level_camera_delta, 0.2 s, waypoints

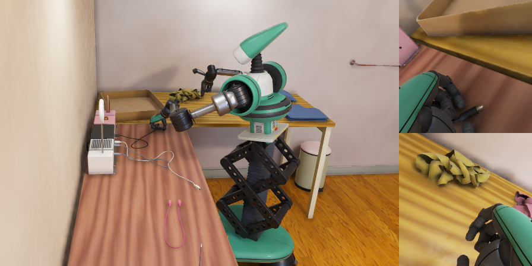R 66 762 2476, -17 99 0, -2 0 100, 12, tips 17 28 106, 18 66 108, 6 44 74, -10 40 66, -21 39 59. L -182 898 2162, 6 98 17, 93 0 -36, 12, tips 17 -28 106, 18 -66 108, 6 -44 74, -10 -40 66, -22 -39 60. Base. Camera 893, 3 38 92, 100 -7 0

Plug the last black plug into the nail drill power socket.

R500501501500501500499t500500500i499500500m500500500r500500500l500500499 L500501500500500500500t500499500i500502500m500500499r500500500l500500500 B500500500
